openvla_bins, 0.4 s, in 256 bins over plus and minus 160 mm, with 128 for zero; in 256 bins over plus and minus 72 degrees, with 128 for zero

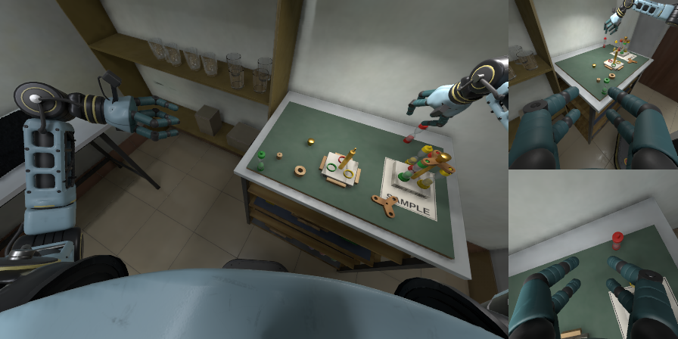R 555 -186 559, 23 4 97, 70 69 -19, 38, tips 18 -27 131, 19 27 131, -19 27 131, -19 -27 131. L -214 -130 444, 88 1 48, 30 77 -56, 39, tips 19 28 131, 19 -27 131, -19 -27 131, -19 27 131. Base. Camera 553, 0 -54 -84

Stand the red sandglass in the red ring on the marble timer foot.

180 119 154 133 136 99 86 128 128 128 128 128 128 128 128 128 128 128 128 128 128 128 128 128 128 87 128 128 128 128 128 128 128 128 128 128 128 128 128 128 128
